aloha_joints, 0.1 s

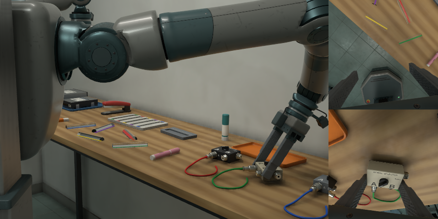R joints 6 103 -44 88 138 -68 56, 339 -634 810, -5 50 -86, -100 -9 0, 75. L joints 99 2 -81 79 -83 101 -101, 594 -100 1026, 0 0 -100, 0 -100 0, 128. Torso joints 635. Camera -847 -363 1218, 98 0 -20, 0 -100 0
[1.720, 0.030, -1.409, 1.379, -1.454, 1.760, -1.770, 1.00, 0.109, 1.797, -0.767, 1.529, 2.413, -1.190, 0.972, 0.58, 0.635]

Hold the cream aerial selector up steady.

[1.720, 0.032, -1.409, 1.382, -1.454, 1.760, -1.769, 1.00, 0.135, 1.853, -0.767, 1.554, 2.446, -1.221, 0.980, 0.50, 0.635]
